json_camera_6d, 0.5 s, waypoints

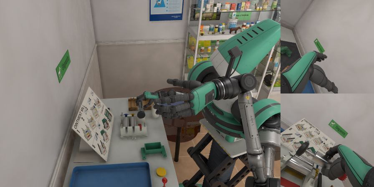R 1 81 1425, -65 67 36, -76 -53 -38, 33, tips 15 22 124, 24 70 125, 6 71 125, -10 42 56, -22 41 51. L 70 -5 593, -92 -10 39, 38 -53 76, 96, tips 15 12 123, 21 -106 124, 4 -106 125, -13 -107 122, -28 -104 102. Base. Camera 986, -2 -84 -53
{"right": {"position": [0.001, 0.081, 1.425], "rotation": [0.068, 0.524, -0.849, -0.759, -0.526, -0.385], "gripper": 0.033, "thumb": [0.015, 0.022, 0.124], "index": [0.024, 0.070, 0.125], "middle": [0.006, 0.071, 0.125], "ring": [-0.010, 0.042, 0.056], "little": [-0.022, 0.041, 0.051]}, "left": {"position": [0.070, -0.005, 0.593], "rotation": [-0.134, -0.842, -0.523, 0.379, -0.531, 0.758], "gripper": 0.096, "thumb": [0.015, 0.012, 0.123], "index": [0.021, -0.106, 0.124], "middle": [0.004, -0.106, 0.125], "ring": [-0.013, -0.107, 0.122], "little": [-0.028, -0.104, 0.102]}, "base": [0.000, 0.000, 0.000]}

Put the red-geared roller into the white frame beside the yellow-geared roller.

{"right": {"position": [0.000, 0.144, 1.388], "rotation": [0.071, 0.524, -0.849, -0.716, -0.565, -0.409], "gripper": 0.018, "thumb": [0.018, 0.051, 0.115], "index": [0.023, 0.057, 0.121], "middle": [0.006, 0.057, 0.120], "ring": [-0.010, 0.042, 0.056], "little": [-0.021, 0.041, 0.052]}, "left": {"position": [0.070, -0.005, 0.592], "rotation": [-0.134, -0.842, -0.523, 0.379, -0.531, 0.757], "gripper": 0.096, "thumb": [0.015, 0.012, 0.123], "index": [0.021, -0.106, 0.124], "middle": [0.004, -0.106, 0.125], "ring": [-0.013, -0.107, 0.122], "little": [-0.028, -0.104, 0.102]}, "base": [0.000, 0.000, 0.000]}
